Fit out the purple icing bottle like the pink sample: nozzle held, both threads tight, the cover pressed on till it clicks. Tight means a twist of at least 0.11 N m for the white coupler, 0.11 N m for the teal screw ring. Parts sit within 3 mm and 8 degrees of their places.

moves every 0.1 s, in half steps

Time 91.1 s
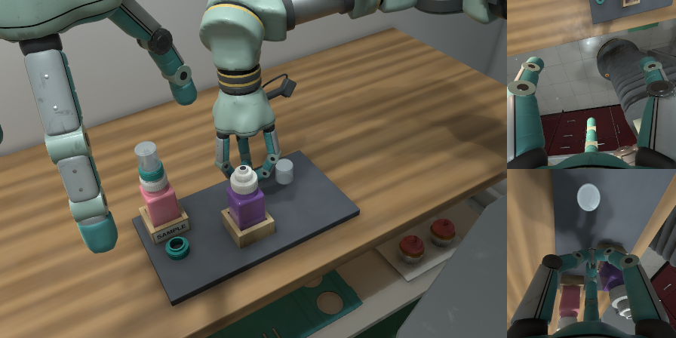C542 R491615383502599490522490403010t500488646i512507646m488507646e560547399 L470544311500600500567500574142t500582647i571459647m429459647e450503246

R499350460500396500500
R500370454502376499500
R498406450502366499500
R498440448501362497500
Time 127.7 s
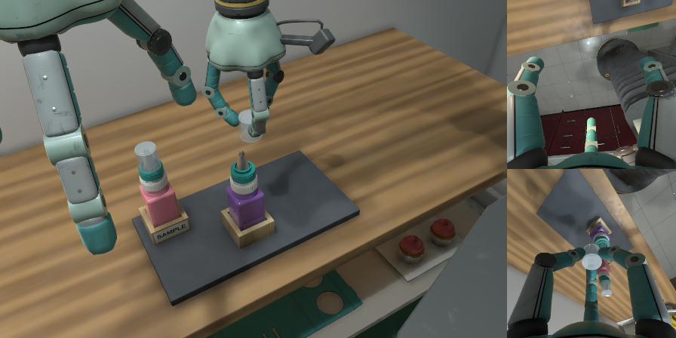C542 R493585372500600500432500427023t500481646i517510646m482510646e558535398 L470544311500600500567500574142t500582647i571459647m429459647e449503247

R485488467
hold
hold
hold
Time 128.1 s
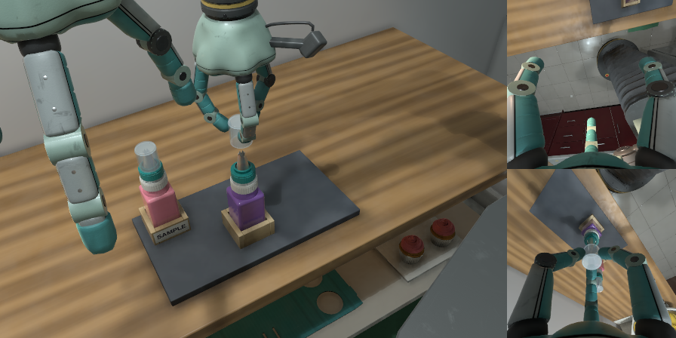C542 R491583368500600500432500427023t500481646i517510646m482510646e555534396 L470544311500600500567500574142t500582647i571459647m429459647e449503247

R501498497
hold
R502500499
R502516499
R501532502498500501500
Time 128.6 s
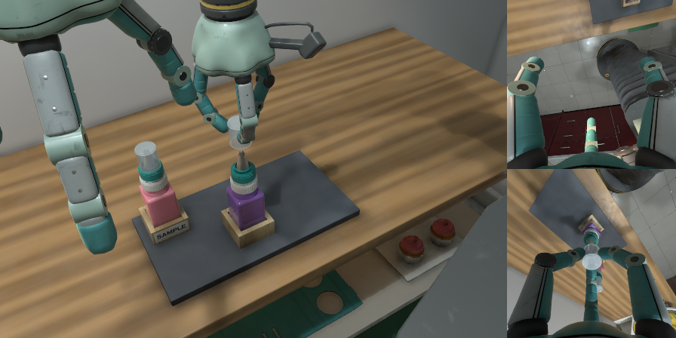C542 R491584368500600500432500427023t500481646i517510646m482510646e555535396 L470544311500600500567500574142t500582647i571459647m429459647e449503247

R501544502
R501544502
R502538499
R504530499
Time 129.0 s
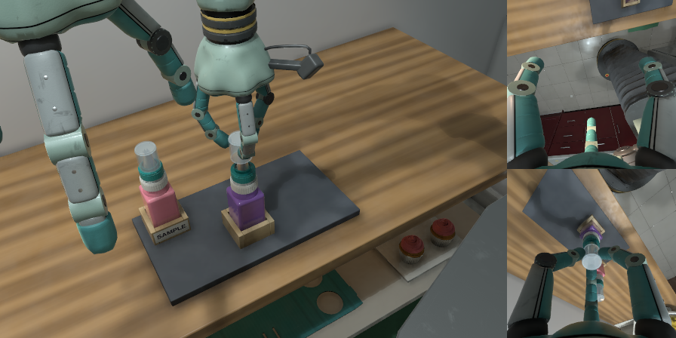C542 R491591368500600499432499427023t500481646i517510646m482510646e555540396 L470544311500600500567500574142t500582647i571459647m429459647e449503246

R504522499
R502518499
R502516499
R502516499
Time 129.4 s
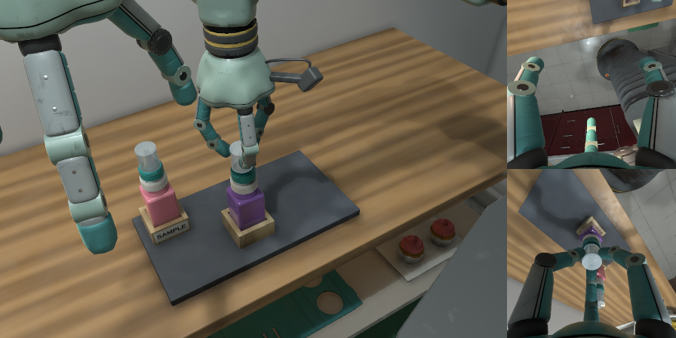C542 R491594368500600499432499427023t500481646i517510646m482510646e555542396 L470544311500600500567500574142t500582647i571459647m429459647e449503246

hold
hold
R502504499i478486486m523489487
R502504499
hold
hold
R502498499
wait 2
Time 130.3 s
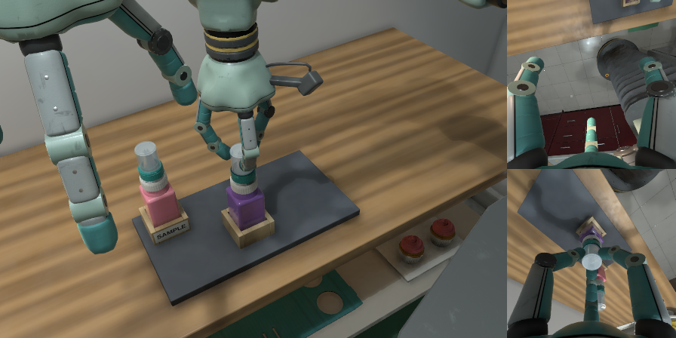C542 R491595368500600499432499427023t500481646i517510646m483510646e555543397 L470544311500600500567500574142t500582647i571459647m429459647e449503247

hold
hold
hold
R502498499
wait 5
Rt500514493i482488490m519490490
Rt500506498i493495497m508496497
Rt500499500i501500500m499500500
Rt500498500i501501500m498501500
Rt500497500i502502500m498502500
Rt500497500i503502500m497502500
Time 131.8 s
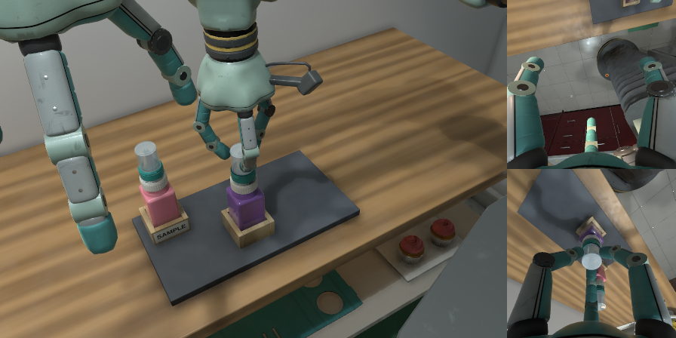C542 R491595368500600499432499427029t500478646i519511646m480511646e555543397 L470544311500600500567500574142t500582647i571459647m429459647e449503247

Rt500494500i506503500m495503500
hold
Rt500496500
hold
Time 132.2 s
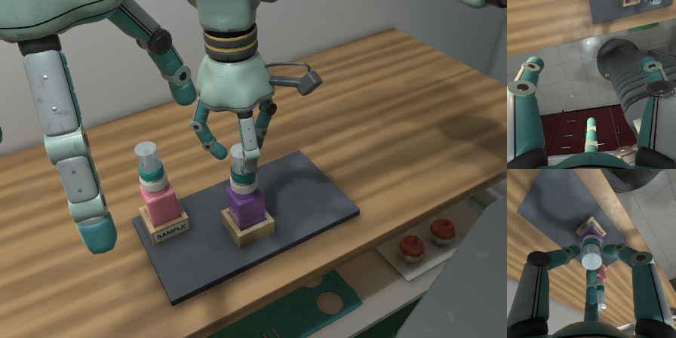C542 R491596368500600499432499427040t500472646i525514646m476514646e555543397 L470544311500600500567500574142t500582647i571459647m429459647e449503247

R504496499
R504494499
R504488499t500496500i503502500m496502500
R502474499t500487500i510506500m489506500
R504456499t500480500i517510500m482510500
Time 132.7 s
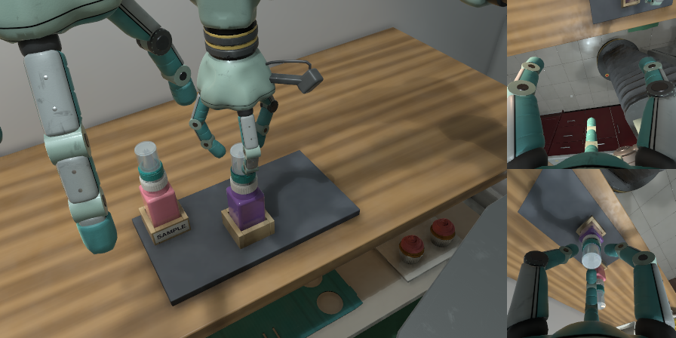C542 R491594368500600499432499427049t500467646i528516646m472516646e555542397 L470544311500600500567500574142t500582647i571459647m429459647e449503247

R510440492t500475500i522513500m478513500
R520428483t500474500i524514500m476514500
R539424464t500473500i525514500m476514500
R557424450t500475500i523513500m477514500
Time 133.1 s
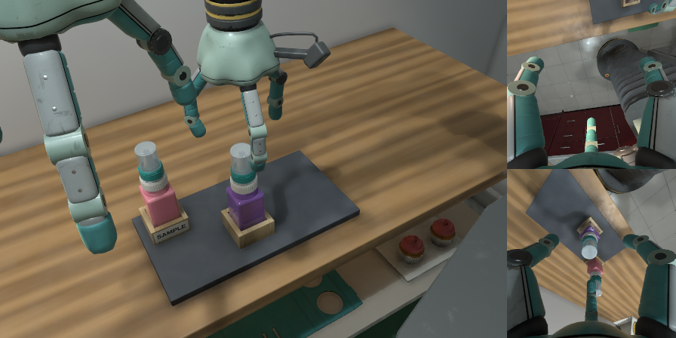C542 R492586367500600499432499427104t500439647i552530647m448530647e556536397 L470544311500600500567500574142t500582647i571459647m429459647e449503247

R572432436t500484500
R579442432
R567458442501500497500t500498500m498501500
R551474456
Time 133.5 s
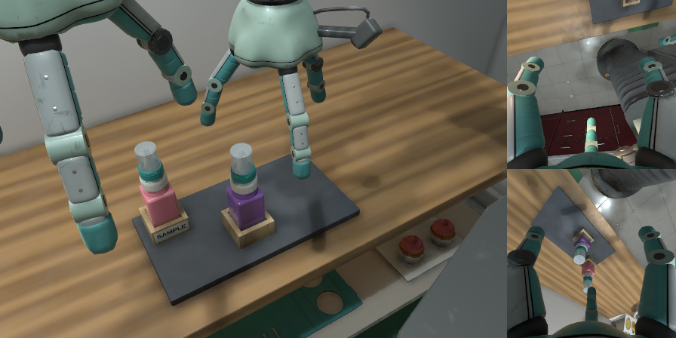C542 R502576358499600499432499427142t500419647i571541647m429541647e559531398 L470544311500600500567500574142t500582647i571459647m429459647e449503246

R531486473
hold
hold
hold
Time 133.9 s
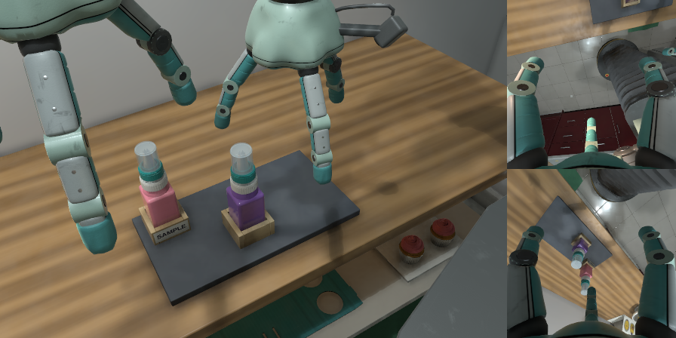C542 R507574353501600500432500427142t500418647i571541647m429541647e559530398 L470544311500600500567500574142t500582647i571459647m429459647e449503247

R504498499
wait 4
R504498501
hold
hold
hold
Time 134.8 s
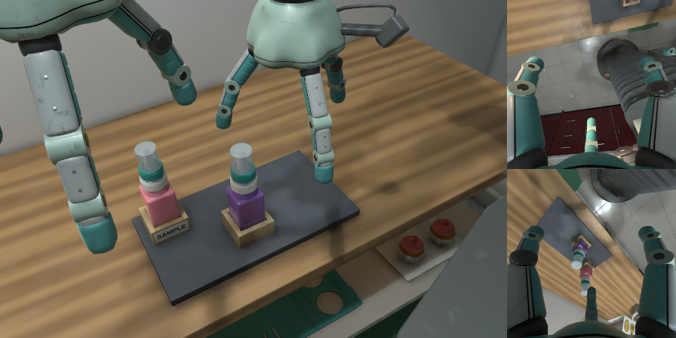C542 R508574354501600500432500427142t500418647i571541647m429541647e559530398 L470544311500600500567500574142t500582647i571459647m429459647e449503247

hold
R500498500t500508500i494497500m507496500
R498500501500496500500t500512500i490494500m511494500
R497504503500492500500t500511499i491495499
R496506506500488500500t500508499i492495499m509495499
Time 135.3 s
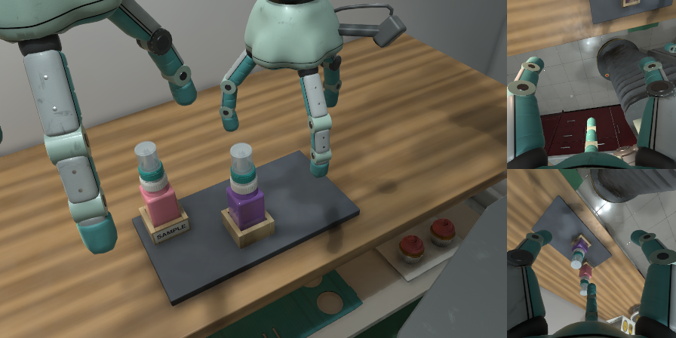C542 R507574354501600500433500426126t500429647i562535647m439536647e559530398 L470544311500600500567500574142t500582647i571459647m429459647e449503247

R494508508500486500500t500506500i491495500m509494500
R492510509501484502500t500505500i490494500m510494500
R490510509501482502500t500505500i490494500m510494500
R490510509501482502500t500507500i490494500m510494500
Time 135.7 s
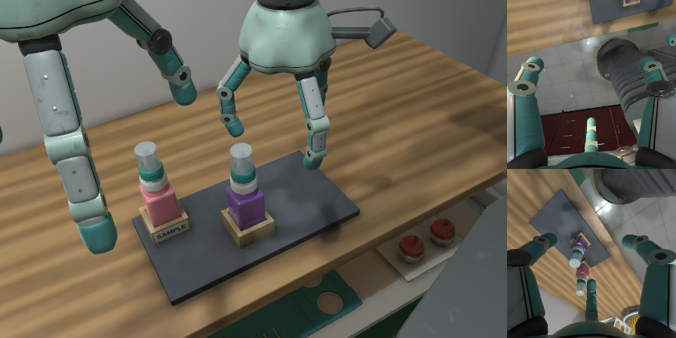C542 R505576355500600500441500420101t500437647i549528647m451528647e559530398 L470544311500600500567500574142t500582647i571459647m429459647e449503247

R490510509500482500500t500508500i490494500m510494500
R490510509500482500500t500508500i490494500m510494500
R489512510500482500500t500508500i490494500m510494500
R489510510500482500500t500508500i490494500m510494500
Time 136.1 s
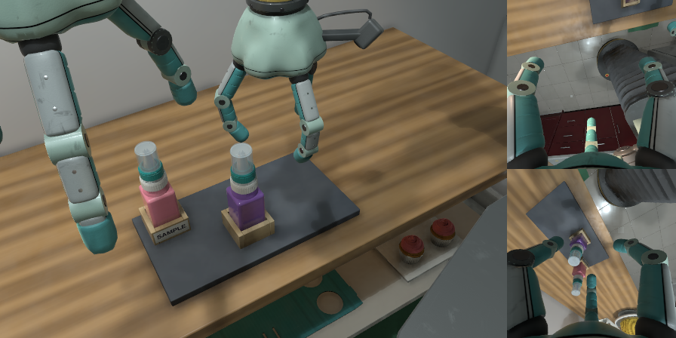C542 R503578357500600500449500414077t500447647i538521647m463521647e559531398 L470544311500600500567500574142t500582647i571459647m429459647e449503247

R490510509500482500500t500509500i489494500m511494500
R490510509500480500500t500511500i490494500m510494500
R490512509501480502500t500512500i495497500m505497500
R490512509501482502500t500512500i496498500m503498500
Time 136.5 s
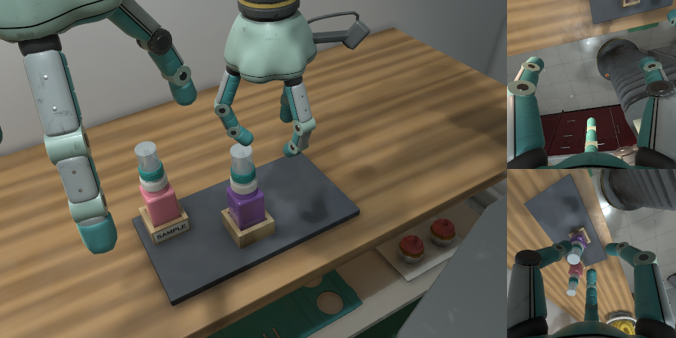C542 R501580359500600500458500409053t500461647i528516647m473516647e559531398 L470544311500600500567500574142t500582647i571459647m429459647e449503247

R490510509501482502500t500509500i499500500
R491510511500482500500t500505498i491495497m509495497
R491510511500482500500t500503500i499500500m501500500
R490510509500482500500t500506499i494496498m506496498
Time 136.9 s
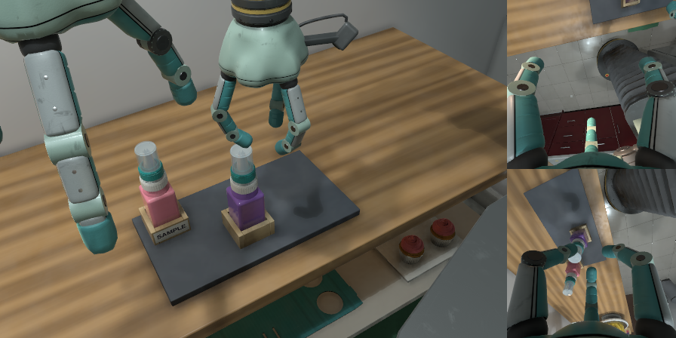C542 R499582361500600500467500406041t500468646i523514646m477513646e558532397 L470544311500600500567500574142t500582647i571459647m429459647e449503247

R490510509500482500500t500513497i487493495m513493495
R490512509500482500500t500501500i500499500m499500500
R490512509501482502500i506504502m493504502
R490512509501480502500t500494502
